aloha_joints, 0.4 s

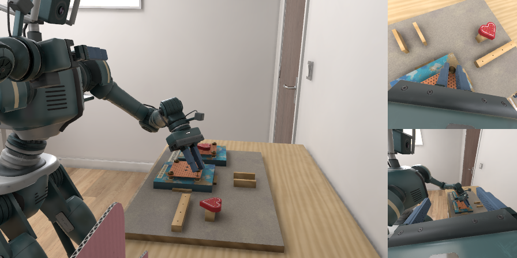R joints 32 44 25 113 -44 93 -38, 322 -258 416, 3 100 -7, 97 -1 24, 110. L joints 40 37 -47 118 -139 79 26, 490 103 86, 52 -32 -79, -53 -85 -1, 18. Torso joints 362. Base. Camera 707 -846 458, -23 94 -25, 97 24 2
[0.692, 0.642, -0.819, 2.061, -2.434, 1.373, 0.446, 0.16, 0.564, 0.770, 0.428, 1.979, -0.764, 1.623, -0.672, 1.00, 0.362, 0.000, 0.000, 0.000]

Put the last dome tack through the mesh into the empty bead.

[0.671, 0.646, -0.827, 2.052, -2.451, 1.346, 0.441, 0.09, 0.564, 0.770, 0.428, 1.979, -0.764, 1.623, -0.672, 1.00, 0.362, 0.000, 0.000, 0.000]
